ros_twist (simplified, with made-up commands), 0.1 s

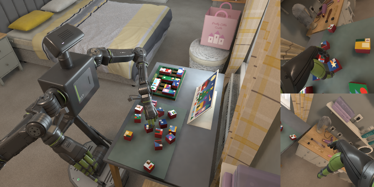R 352 -410 1176, 0 0 -100, 100 0 0, 96, tips 15 -12 123, 21 106 124, 4 106 125, -13 107 122, -28 104 102. L 436 110 844, 0 0 -100, -66 75 0, 55, tips 15 -12 125, 24 -82 126, 6 -82 126, -10 -40 66, -21 -39 60. Base. Camera 739 -706 1909, -29 67 -68, 93 36 -4

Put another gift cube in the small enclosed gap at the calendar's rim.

right_twist: {linear: {x: 0.000, y: 0.000, z: 0.000}, angular: {x: 0.00, y: 0.00, z: 0.00}}
right_gripper: {position: 0.096}
right_thumb: {thumb_x: 0.000, thumb_y: 0.000, thumb_z: 0.000}
right_index: {index_x: 0.000, index_y: 0.000, index_z: 0.000}
right_middle: {middle_x: 0.000, middle_y: 0.000, middle_z: 0.000}
right_ring: {ring_x: 0.000, ring_y: 0.000, ring_z: 0.000}
right_little: {little_x: 0.000, little_y: 0.000, little_z: 0.000}
left_twist: {linear: {x: -0.001, y: -0.007, z: -0.060}, angular: {x: 0.00, y: 0.00, z: 0.00}}
left_gripper: {position: 0.056}
left_thumb: {thumb_x: 0.000, thumb_y: 0.000, thumb_z: 0.000}
left_index: {index_x: 0.000, index_y: 0.000, index_z: 0.000}
left_middle: {middle_x: 0.000, middle_y: 0.000, middle_z: 0.000}
left_ring: {ring_x: 0.000, ring_y: 0.000, ring_z: 0.000}
left_little: {little_x: 0.000, little_y: 0.000, little_z: 0.000}
cmd_vel: {linear: {x: 0.000, y: 0.000}, angular: {z: 0.00}}
